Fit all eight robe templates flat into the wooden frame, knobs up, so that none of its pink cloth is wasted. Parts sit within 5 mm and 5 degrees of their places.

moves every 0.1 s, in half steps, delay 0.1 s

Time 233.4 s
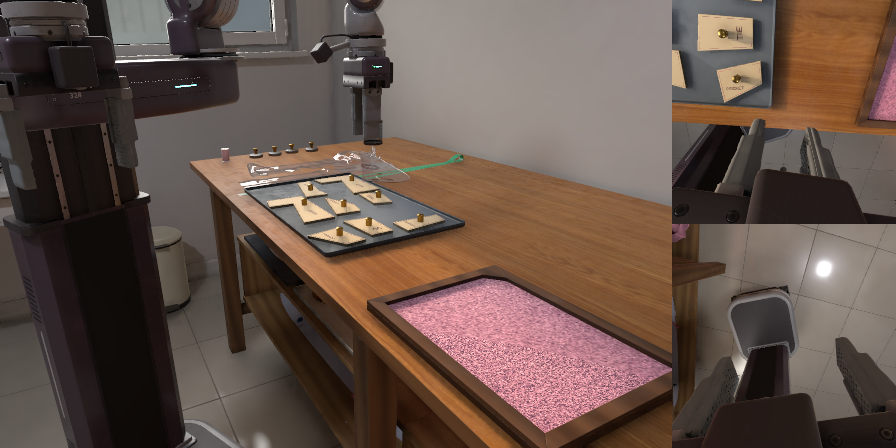C519 R433529373501600500437500422094e408409390 L514540477499600499549500413036e488416478

L518528614503440500500
L514528615503438500500
L513528617504438498500
L510528617504440498500
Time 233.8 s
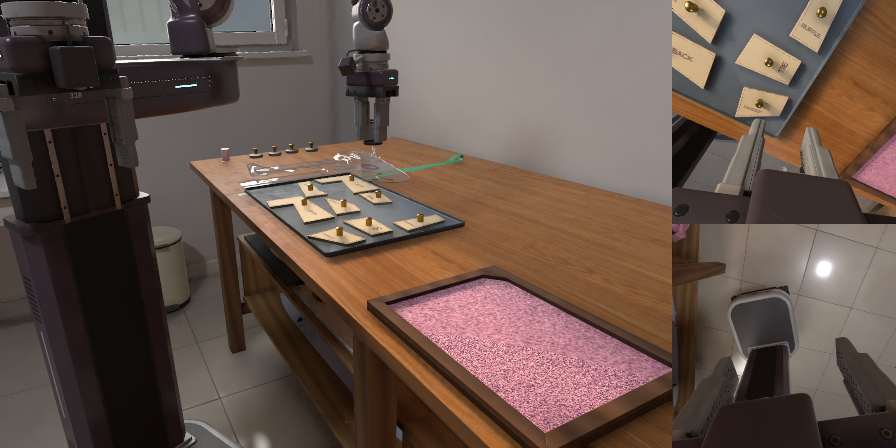C519 R433529373501600500437500422094e408409390 L517545497499600499578500438036e493422493

L509528616503440500500
L506530616501440499500
L502530615503440500500
L497530616503440500500
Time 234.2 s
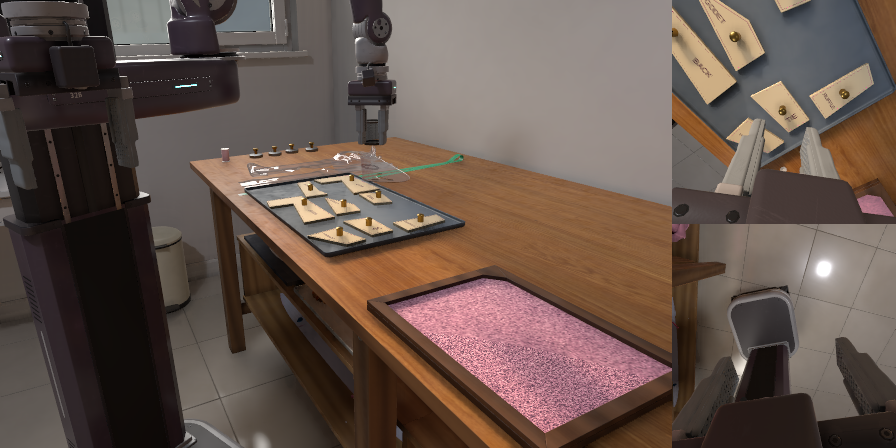C519 R433529373501600500437500422094e408409390 L518552521499600498597500476036e495429510

L496530615503440500500
L494532614504440498500
L490532612504440498500
L487534613503438500500
